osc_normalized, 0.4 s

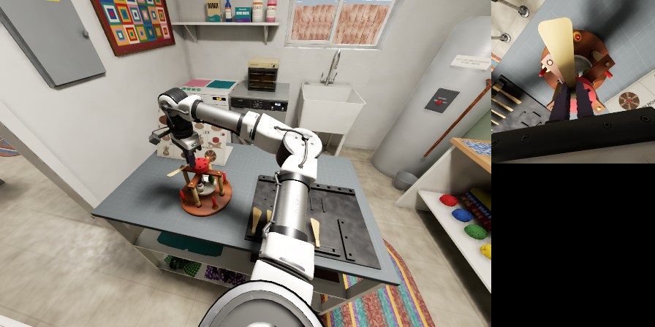R 658 314 1042, 0 1 -100, 50 86 1, 11. Base. Camera 252 18 1441, 73 16 -66, 21 -98 0

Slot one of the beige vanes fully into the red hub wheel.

[-0.003, 0.001, -0.053, 0.000, 0.000, 0.000, 1.00, 0.000, 0.000, 0.000]
